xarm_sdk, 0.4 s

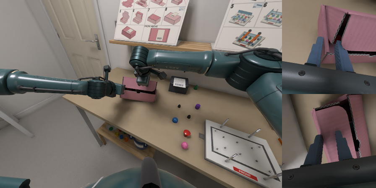R 566 3 145, 60 -14 -78, -77 15 -62, 25. L 561 154 105, 84 -16 -52, -21 -98 -5, 23. Base. Camera 116 6 410, 78 6 -62, 7 -100 0
right.set_servo_cartesian([566.0, 3.1, 145.0, -141.7, -1.2, -102.0])
right.set_gripper_position(195)
left.set_servo_cartesian([560.9, 153.9, 104.9, -174.8, -58.6, -16.5])
left.set_gripper_position(181)
base.move(0.0, 0.0, 0.0)

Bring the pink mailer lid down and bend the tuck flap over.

right.set_servo_cartesian([566.5, 4.8, 142.4, -141.7, -0.7, -102.1])
right.set_gripper_position(177)
left.set_servo_cartesian([553.6, 153.2, 103.3, -175.4, -58.1, -17.4])
left.set_gripper_position(188)
base.move(-0.1, 0.0, 0.0)
